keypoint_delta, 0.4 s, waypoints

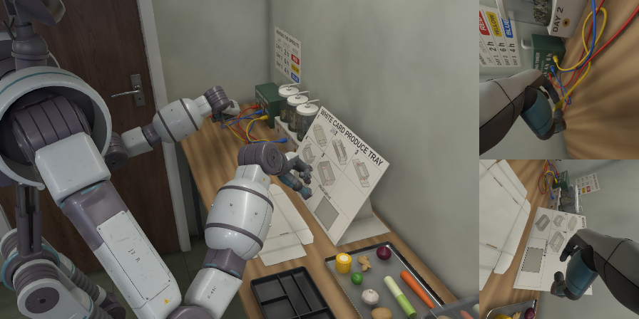R 164 733 1012, 68 73 -4, 12 -5 99, 16, tips 24 33 134, 26 84 135, 9 54 93. L -132 828 1687, -49 66 57, -80 -7 -60, 4, tips 25 -41 133, 28 -74 135, 9 -56 78. Base. Camera 1730, -3 53 85, 100 6 0

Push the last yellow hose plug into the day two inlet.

R500500500500500496501499505t500500500i501500500m500500500 L523480465559494548559498526t503477488i503522487m500500500 B500500500
